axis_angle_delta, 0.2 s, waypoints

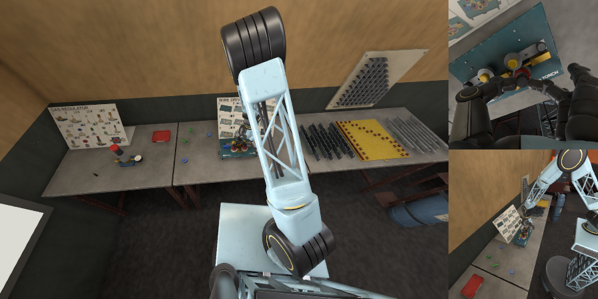R 614 109 958, 0 0 -100, -37 -93 0, 17, tips 0 -23 159, 30 95 176, 0 17 161, -30 95 177. Base. Camera 11 209 1769, 56 4 -83, 7 -100 0

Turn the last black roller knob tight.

position: -0.1 -0.1 -0.1; rotation: 0.00 0.00 -1.00 14.0; gripper: 0.2; thumb: 0.0 1.4 -0.8; index: 0.0 0.0 0.0; middle: 0.0 -2.1 -1.2; ring: 0.0 0.1 0.0
base: 0.0 0.0 0.0
